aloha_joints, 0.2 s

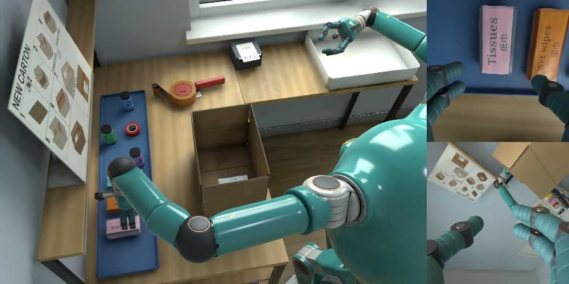R joints 52 75 -19 83 -17 77 -35, 509 -254 294, 1 100 -4, -74 -1 -67, 30, tips 0 -24 145, 12 23 146, -12 24 147. L joints 88 104 -81 83 -80 71 -28, 462 604 120, 6 12 -99, 88 -47 0, 72, tips 0 45 146, 12 -43 147, -12 -44 147. Torso joints 413. Base. Camera -88 672 1144, 48 -34 -81, -60 -80 -2
[1.533, 1.808, -1.413, 1.448, -1.399, 1.240, -0.481, 0.57, 0.000, 0.045, 0.146, 0.012, -0.043, 0.147, -0.012, -0.044, 0.147, 0.904, 1.315, -0.339, 1.440, -0.299, 1.347, -0.609, 0.24, 0.000, -0.024, 0.145, 0.012, 0.023, 0.146, -0.012, 0.024, 0.147, 0.413, 0.000, 0.000, 0.000]

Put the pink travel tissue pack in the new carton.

[1.462, 1.742, -1.438, 1.353, -1.386, 1.151, -0.531, 0.57, 0.000, 0.045, 0.146, 0.012, -0.044, 0.147, -0.012, -0.044, 0.147, 0.903, 1.316, -0.338, 1.441, -0.299, 1.346, -0.609, 0.24, 0.000, -0.024, 0.145, 0.012, 0.023, 0.147, -0.012, 0.023, 0.147, 0.413, 0.000, 0.000, 0.000]
